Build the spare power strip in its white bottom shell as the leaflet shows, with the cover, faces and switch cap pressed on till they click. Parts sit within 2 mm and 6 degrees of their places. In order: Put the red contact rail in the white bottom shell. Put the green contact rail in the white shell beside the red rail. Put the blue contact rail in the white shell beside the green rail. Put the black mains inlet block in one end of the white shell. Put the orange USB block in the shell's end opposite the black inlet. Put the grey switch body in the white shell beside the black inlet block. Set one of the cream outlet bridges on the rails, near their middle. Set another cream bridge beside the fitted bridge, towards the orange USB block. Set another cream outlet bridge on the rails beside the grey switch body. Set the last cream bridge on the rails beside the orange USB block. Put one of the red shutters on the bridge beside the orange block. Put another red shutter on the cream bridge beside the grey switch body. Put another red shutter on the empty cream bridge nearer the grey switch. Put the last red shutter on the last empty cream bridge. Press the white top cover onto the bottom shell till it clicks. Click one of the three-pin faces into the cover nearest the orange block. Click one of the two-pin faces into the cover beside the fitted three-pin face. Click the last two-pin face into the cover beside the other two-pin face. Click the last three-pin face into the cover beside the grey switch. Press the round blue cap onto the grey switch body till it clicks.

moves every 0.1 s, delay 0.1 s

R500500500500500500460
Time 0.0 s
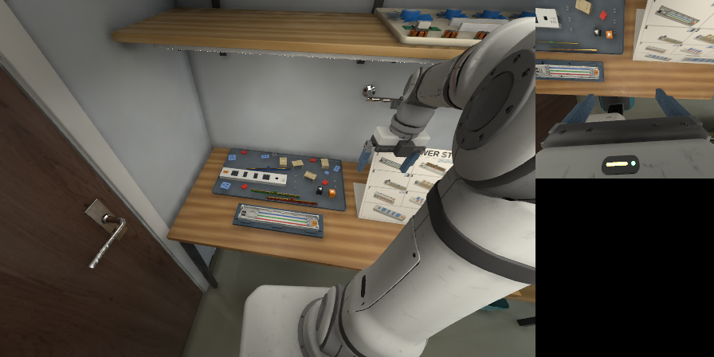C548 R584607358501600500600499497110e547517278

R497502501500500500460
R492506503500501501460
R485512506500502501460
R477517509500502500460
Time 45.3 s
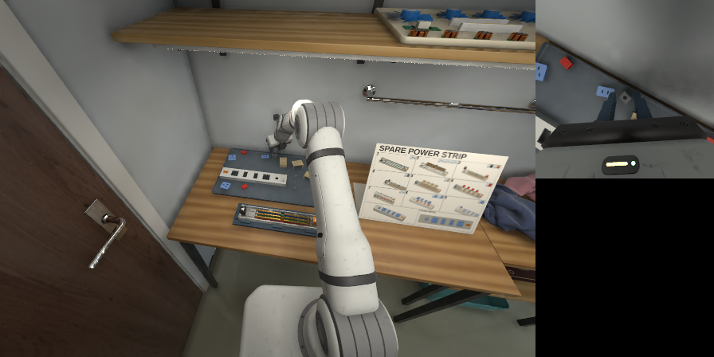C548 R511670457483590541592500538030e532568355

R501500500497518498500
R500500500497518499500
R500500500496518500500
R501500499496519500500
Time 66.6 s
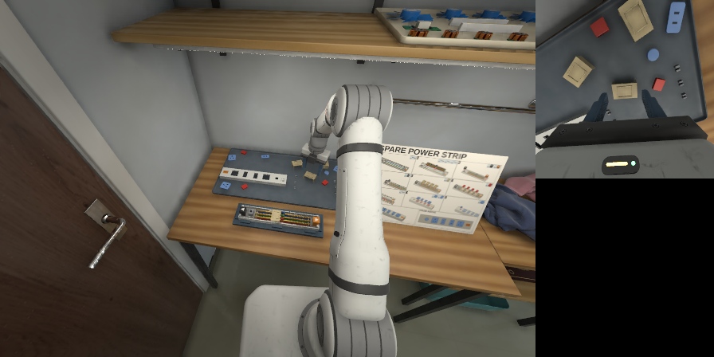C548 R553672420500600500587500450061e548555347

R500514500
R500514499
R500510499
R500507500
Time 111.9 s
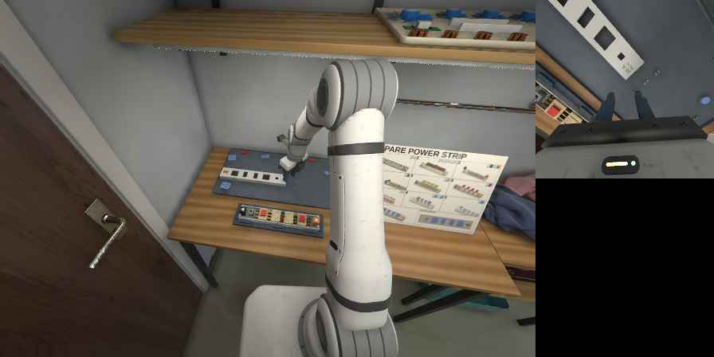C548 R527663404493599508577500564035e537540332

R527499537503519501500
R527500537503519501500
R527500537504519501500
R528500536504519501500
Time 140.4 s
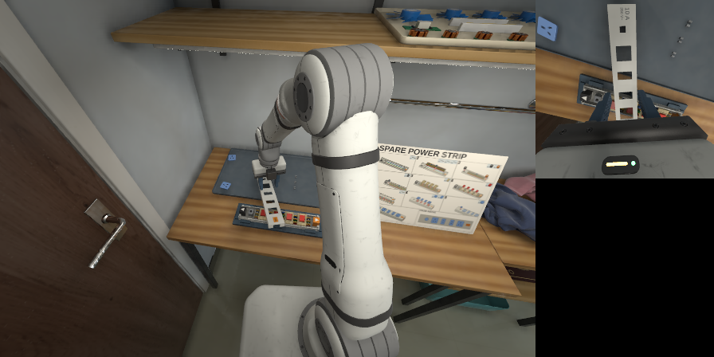C548 R504655383501600500598499520052e525532318

R495500509500520500500
R496500510500520500500
R496500510500519500500
R495500510500519500500
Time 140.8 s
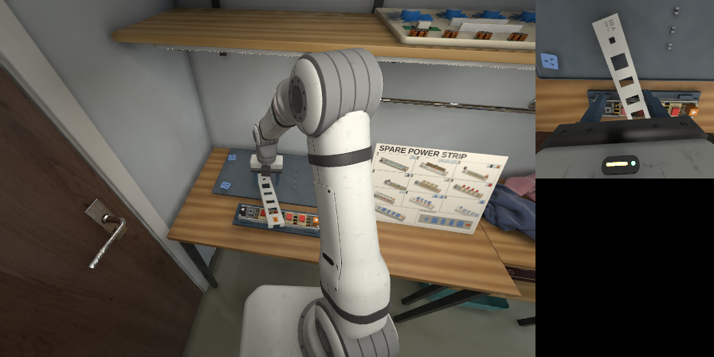C548 R502655387501600500600499491068e524534321

R495500509500520500500
R495500509500520500500
R496499510501519500500
R496499510501519500500
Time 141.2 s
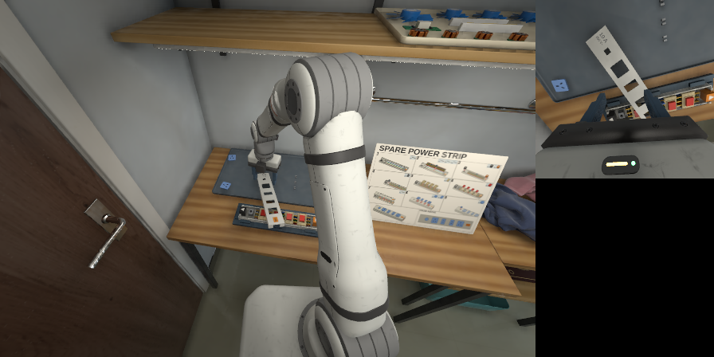C548 R500655391501600500593499463068e523536324

R495500510500520501500
R495500509500520501500
R496500510500519500500
R496500509500519500500
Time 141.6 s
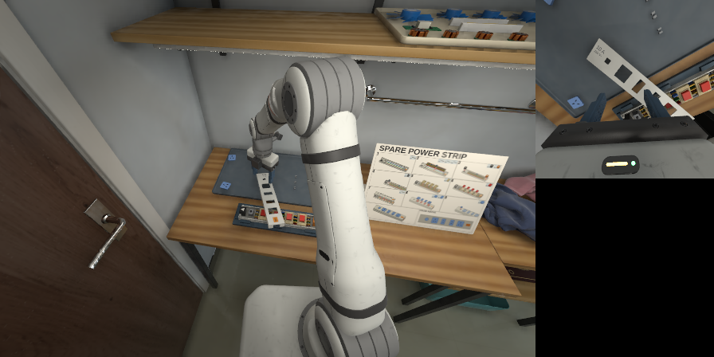C548 R498655396500600500577500436068e522538327

R495500510500520500500
R495500509500520500500
R495499509500519500500
R495500510500519500500
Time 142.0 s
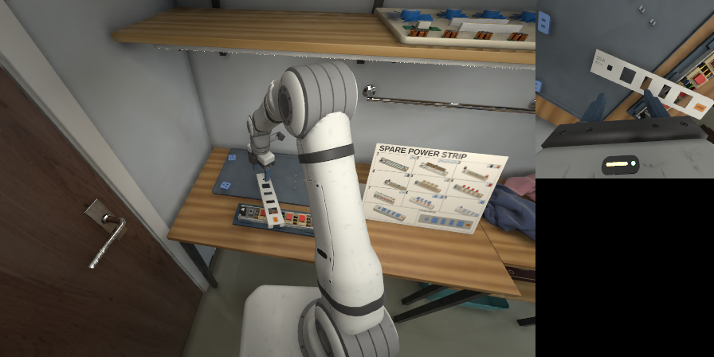C548 R497655399500600500559500419068e521540328

R495500510501520500500
R495500510501520500500
R495499509500519500500
R496500509500519500500
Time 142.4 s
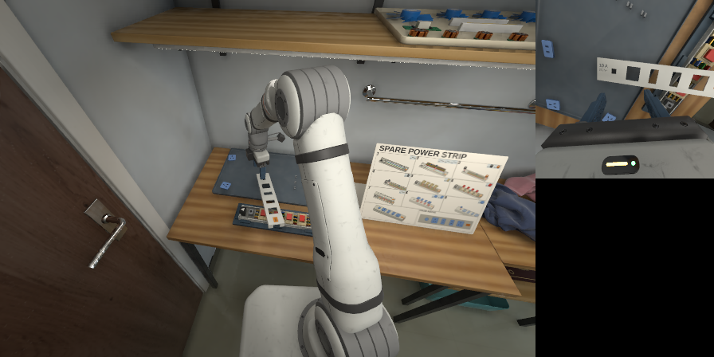C548 R494655403500600501533501406068e520542331

R496500510500520500500
R495499510500520500500
R495500509500519500500
R496500508500517500500
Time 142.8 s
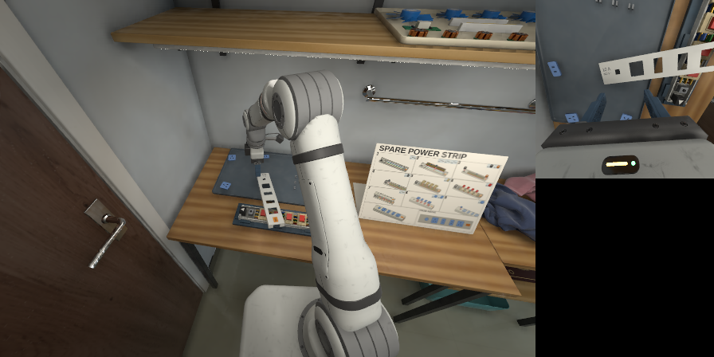C548 R492655407501600500506500400068e519545333

R497500507500515500500
R497499506500511500500
R498500503500507500500
R499500502
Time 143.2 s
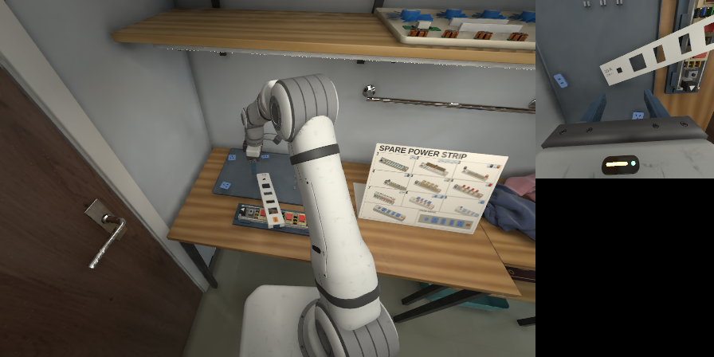C548 R491655410501600500486500401068e518547335

R500500500501501500500
hold
R500499500500500500500
hold
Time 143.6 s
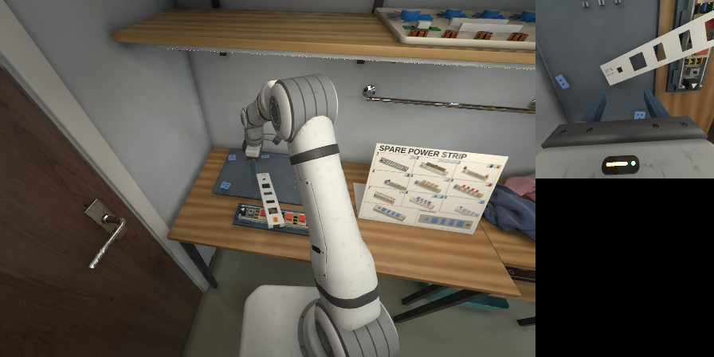C548 R491655410501600501485501401068e518547335

R500500500
hold
R501500498500498500500
R502500497500495501500
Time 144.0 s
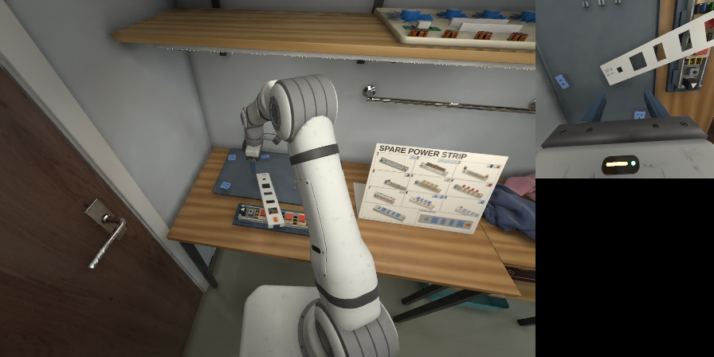C548 R491655410501600500485500401068e518547335

R503500495500490501500
R503500493500486501500
R504500492500483502500
R504499492500481502500
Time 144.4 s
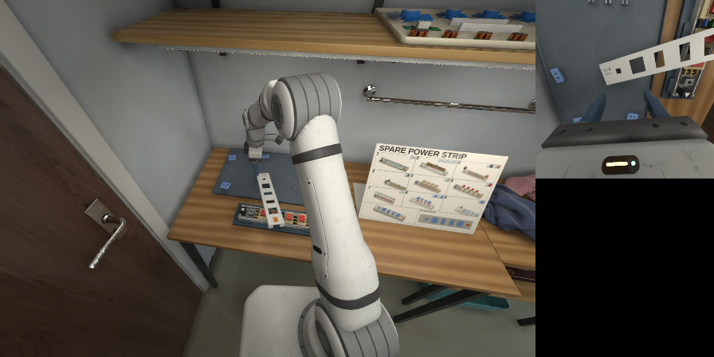C548 R492655408499600500500500400068e519546334

R505499491500480502500
R504500490499480502500
R505500490499480502500
R505500491499480501500
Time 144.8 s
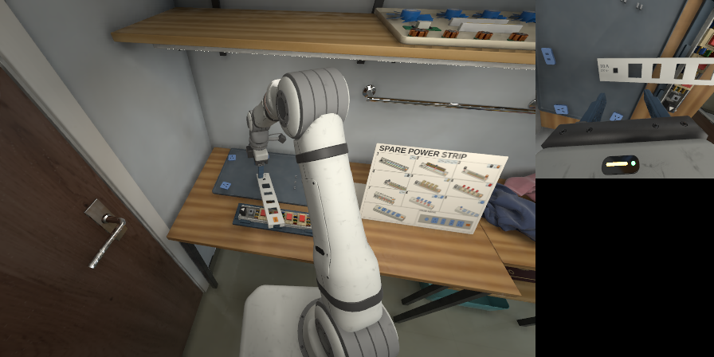C548 R494655404496600499532500405068e521543332

R505500491499480501500
R504500491499480502500
R505499491499480502500
R505499490499480502500
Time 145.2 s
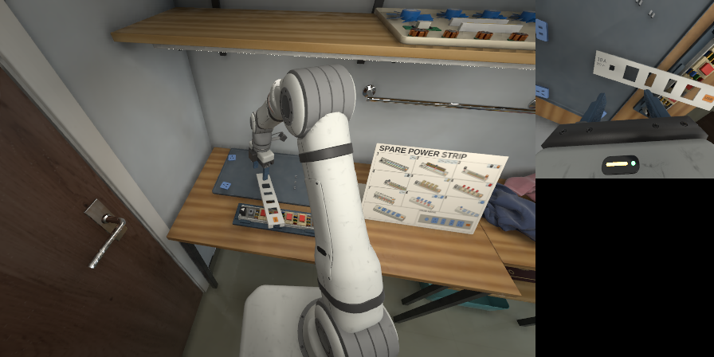C548 R496655400495600496558500419068e522541331

R505499490499480501500
R505500490499480501500
R505500490498480501500
R505500491498480501500
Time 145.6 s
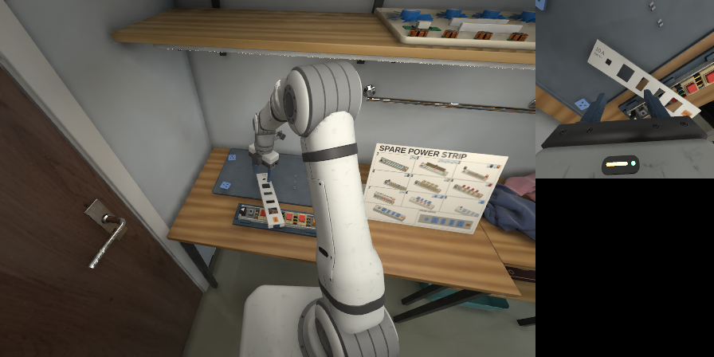C548 R498655396494600493577500436068e523540330

R505500491498480501500
R505500490498481501500
R505499490498481501500
R505499490498480500500
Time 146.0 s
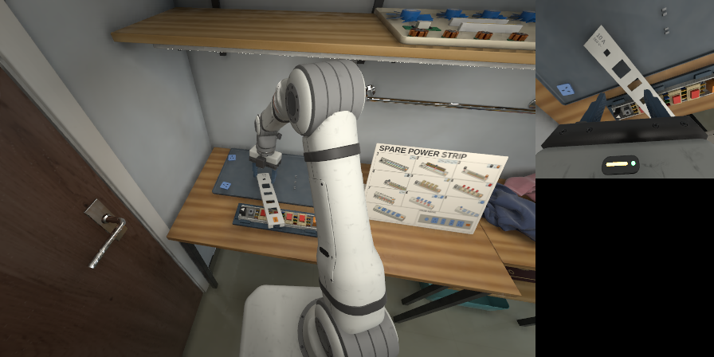C548 R500655393495599489592500460068e524539329

R506500490498480500500
R505500490498480500500
R506500491498480501500
R506500491498480500500
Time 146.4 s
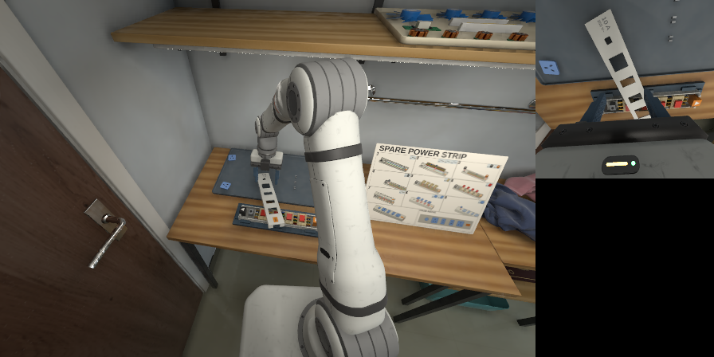C548 R503655388499599485600499492068e524538328

R505503491498482500500
R504506492499485500500
R503514494499488500500
R503521496499492500500
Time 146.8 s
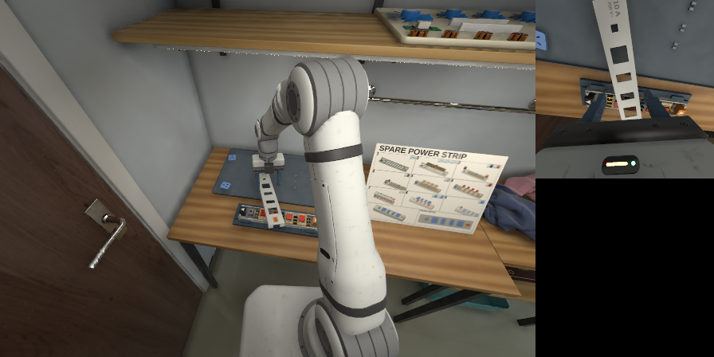C548 R504657385503599483599500512068e524538327

R501523498
R500519500500499500500
R500511500
hold
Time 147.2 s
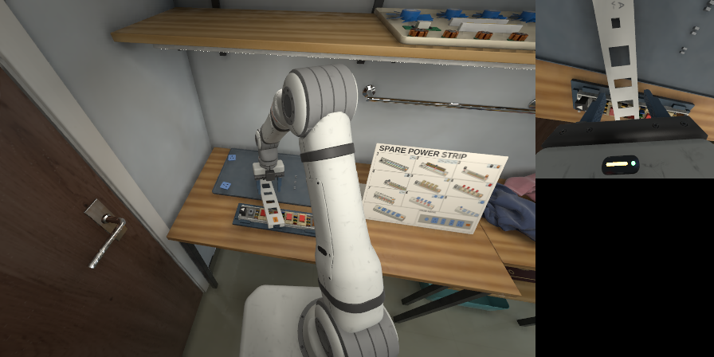C548 R505665385503598483598500518068e522542332

hold
hold
R499505500500500504500
R499511500499500508500
R500516499
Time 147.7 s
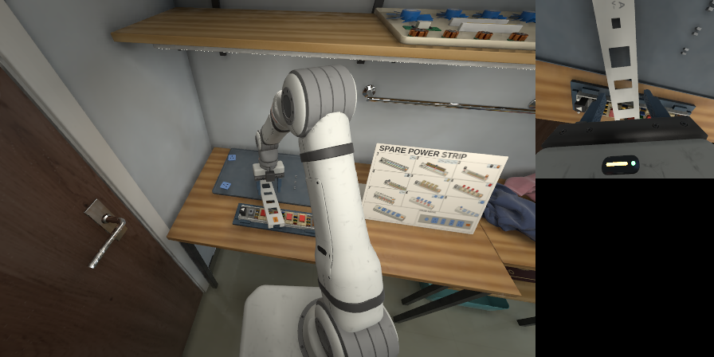C548 R505666385502599483598502518068e523542332

R499517499
R498514499
R499509500
R500504500
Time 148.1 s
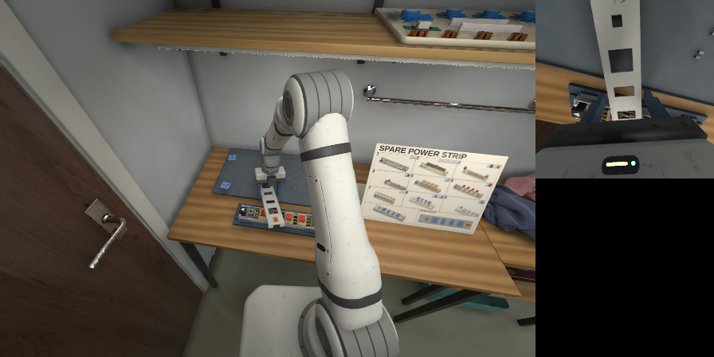C548 R504673384497598482598507518068e523545335

hold
hold
R500499500500500501460
R500500500500500501460
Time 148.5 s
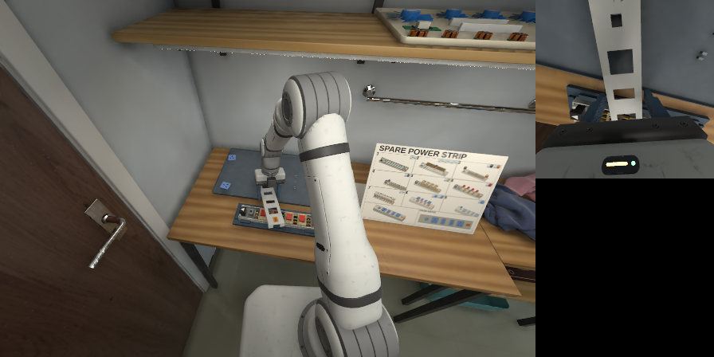C548 R504674384497598482598507518068e523546336

R500500500500500500460
R500500500500500500460
R500500500500500500490
R500500500500500500490
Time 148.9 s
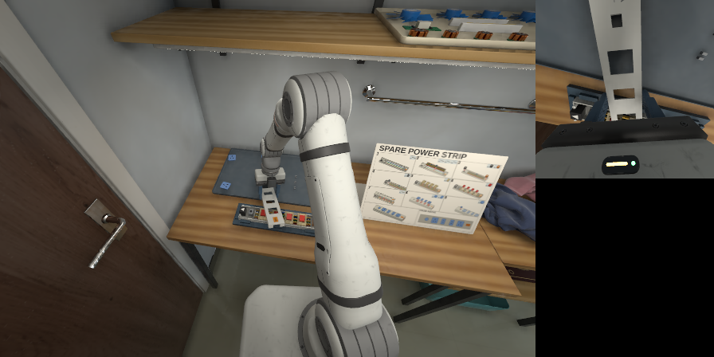C548 R504674384496598482598507518057e523546336

R500500500500500500490
hold
hold
hold
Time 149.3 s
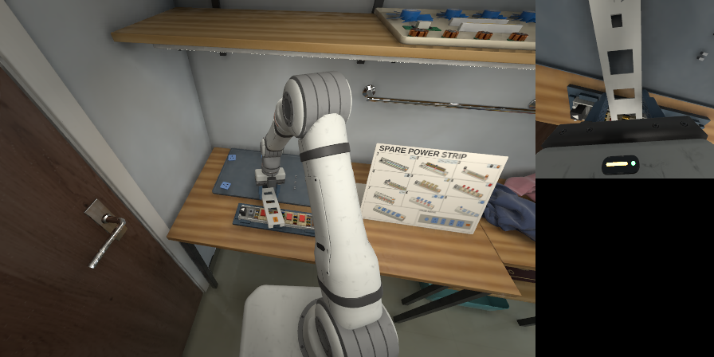C548 R504674384496598482598508518057e523546336

hold
R501494500
R501488500
R502482500
R501480500500500499500
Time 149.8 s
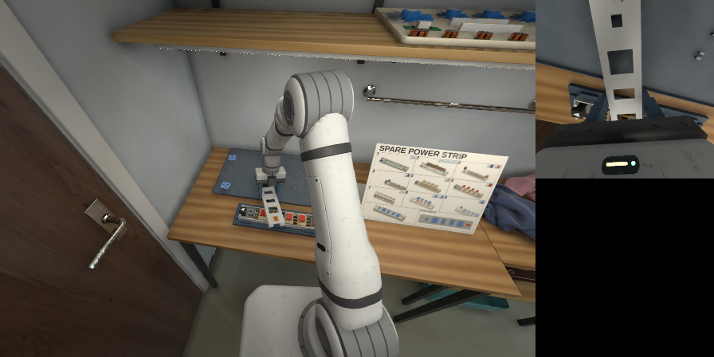C548 R504671384496598482598508518057e524545335

R501480501503500496500
R500482501506499493500
R501485500507496495500
R503487500507492499500
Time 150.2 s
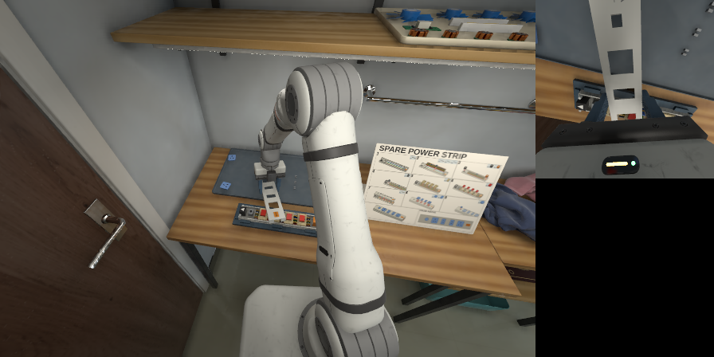C548 R505663385502599487598500519057e523539328

R506492500505486501500
R507497499503482501500
R507500498501481500500
R507500498501481500500
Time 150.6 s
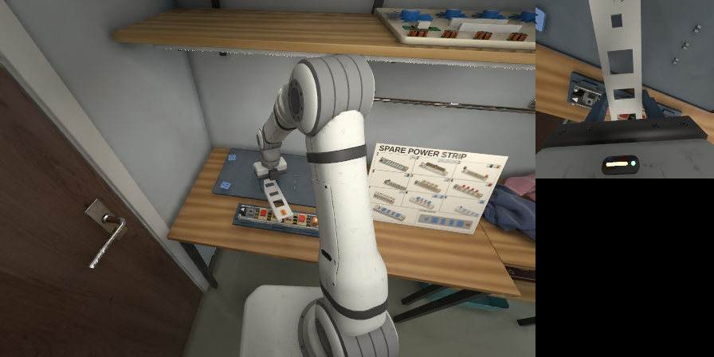C548 R507660385503600494593500536057e525536325

R508499498501480500500
R508499498501480501500
R507499498501480501500
R507500498501481501500
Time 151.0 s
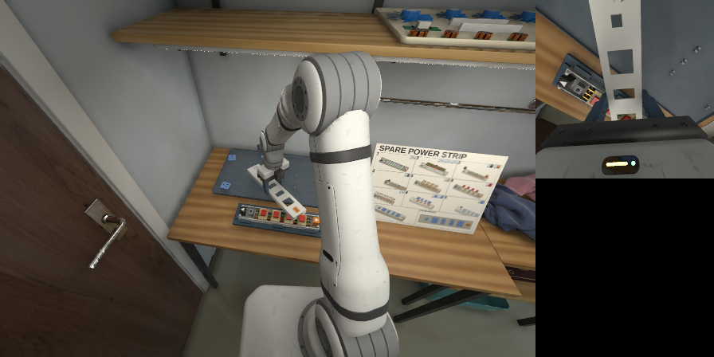C548 R510660384504600496579499561057e526535324

R507500497501481501500
R507500498501480501500
R507499498501480501500
R507499498501480501500
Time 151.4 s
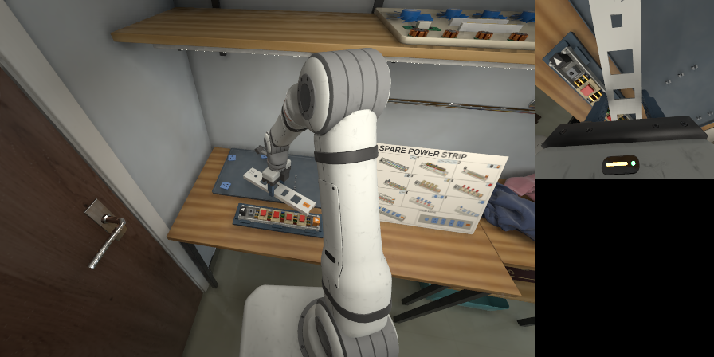C548 R513660383503600498559500581057e527534322

R507499497501481501500
R507500497501481501500
R506500497500482501500
R505500498500485501500
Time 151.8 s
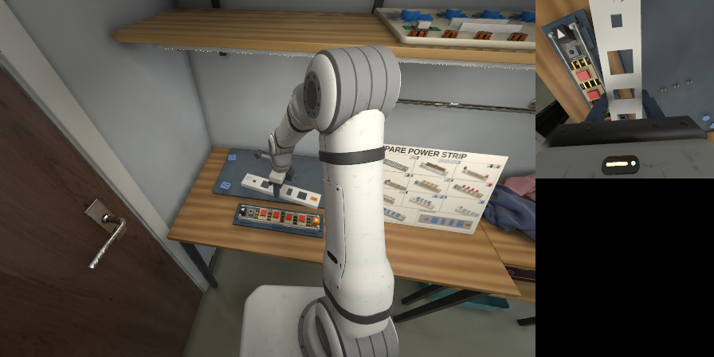C548 R516660382502600500534499594057e529533321

R504500499500489501500
R503500499500493501500
R502499500500496501500
hold
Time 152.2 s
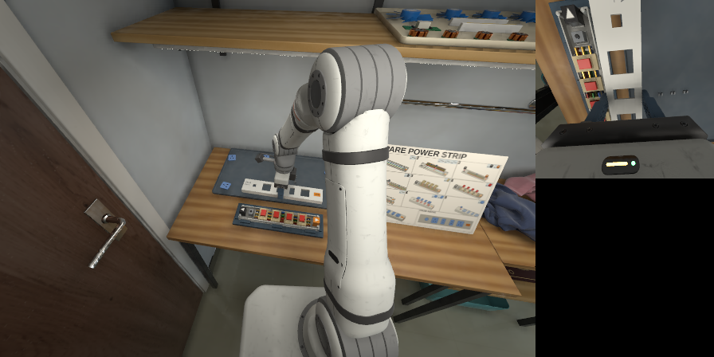C548 R517660381500600500517500599057e531532320

hold
hold
R498501492
R497502484
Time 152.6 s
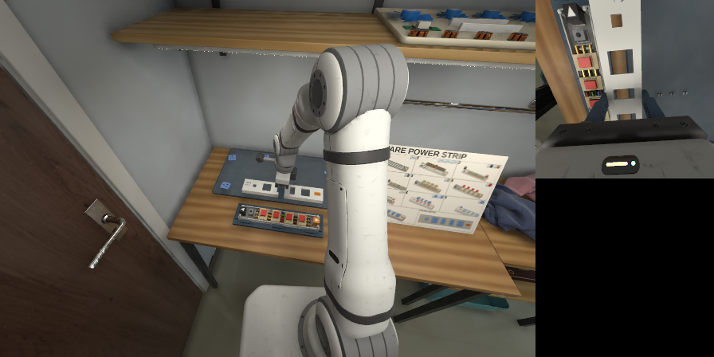C548 R517660380500600500516500599057e531532320

R495503472
R494504465
R494509463
R495513468
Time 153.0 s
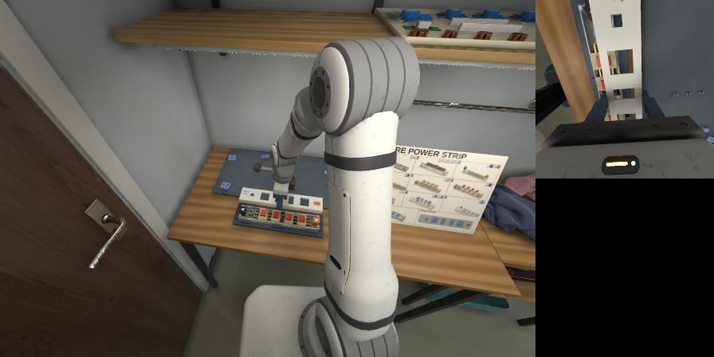C548 R515663368500600501516499599057e530529315

R497515480
R498514491
R500509497
hold
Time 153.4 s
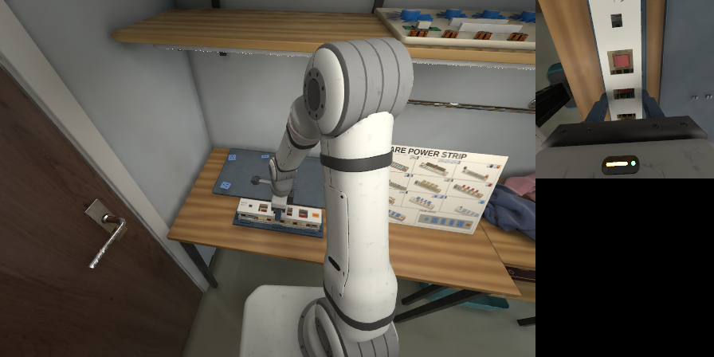C548 R514668362500600500516500599057e528529315

hold
hold
R499502499506500498500
R499505498511499497500
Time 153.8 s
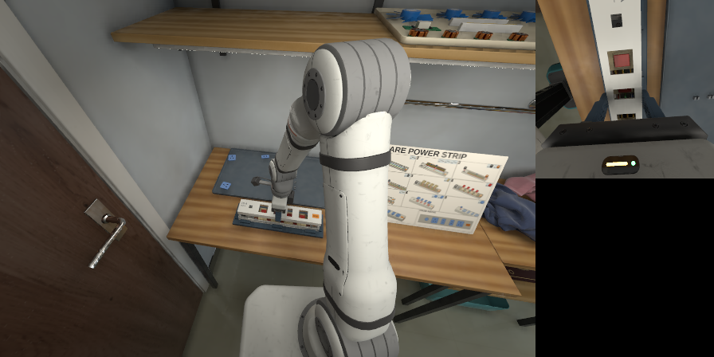C548 R514669362501600503516497599057e528530315

R499505497512499498500
R499505499509500499500
R500503502
R500501503500500500500
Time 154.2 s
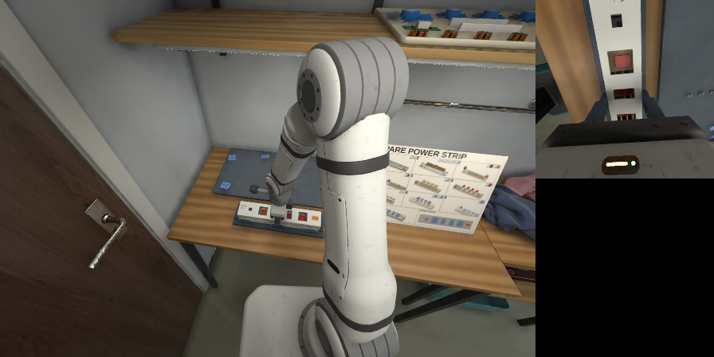C548 R514671362503599516516484598057e526529314

R501501503495500500500
R501502502490500501500
R500503501487500502500
R500502501486500503500
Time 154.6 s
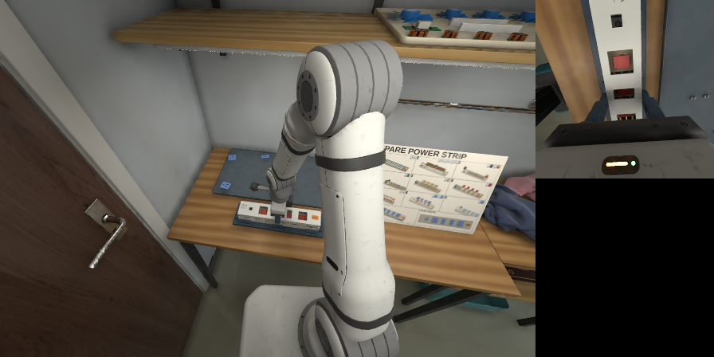C548 R514672363501600504516496599057e527531318

R500503500490500502500
R500503500494500501500
R499502498
R499501497
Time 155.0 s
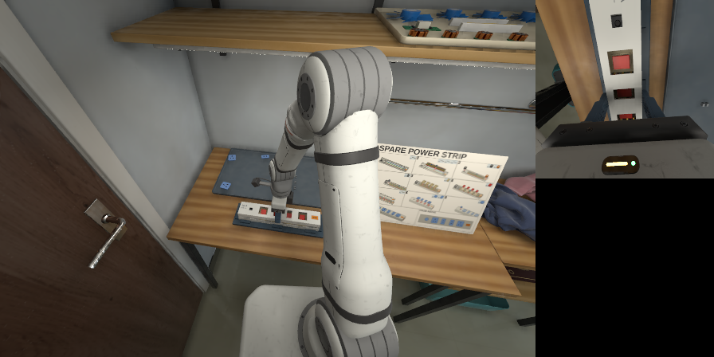C548 R514673363500600493516507599057e527533321

R499501497502500500500
R500502498503500500500
R500503499503500500500
R500504500502500500500
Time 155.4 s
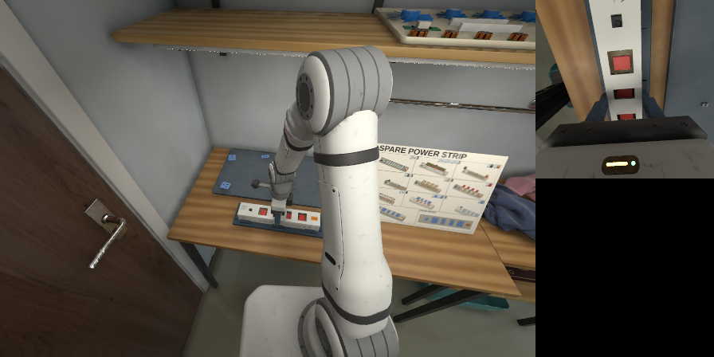C548 R514673362500600497516503599057e527533321

R500503500
hold
hold
R501506500
R501511500
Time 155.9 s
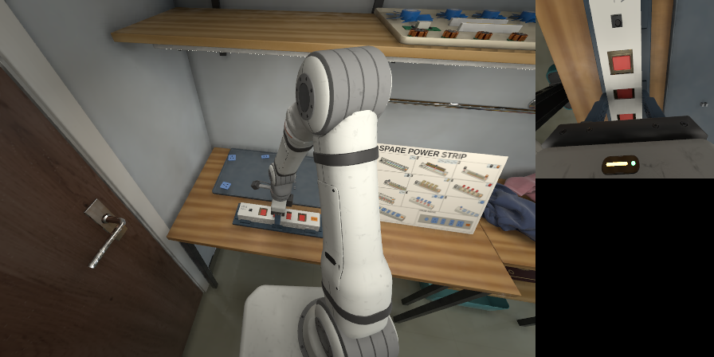C548 R514674362499600499516501599057e527533321

R501514500
R500516500
hold
R500515500
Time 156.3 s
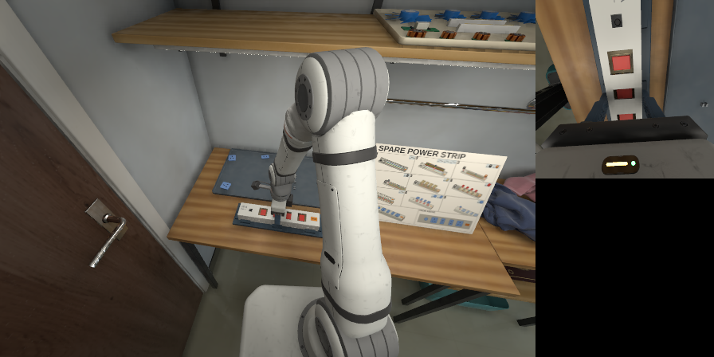C547 R513674363499600499516501599057e526534322

R500508500
R500502500
R500501499
hold
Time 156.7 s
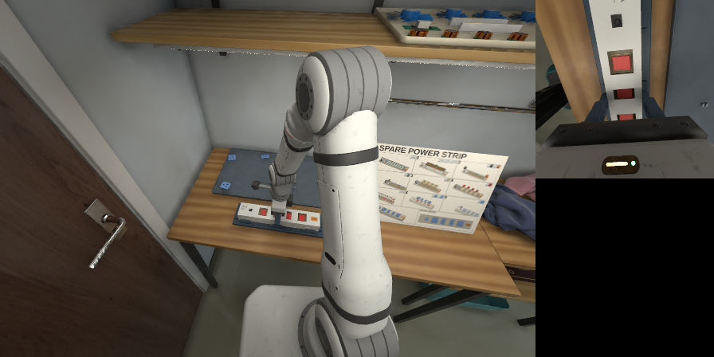C548 R514674362499600499516501599057e527533321

hold
R500501500500500499510
R500501500500500499506
hold
hold
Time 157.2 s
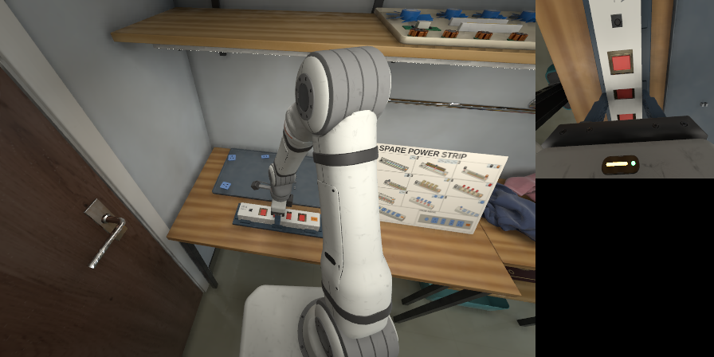C548 R514674362500600499516501599063e526533321

R501495500
R501488500501500500500
R496480503
R488475509501501500500
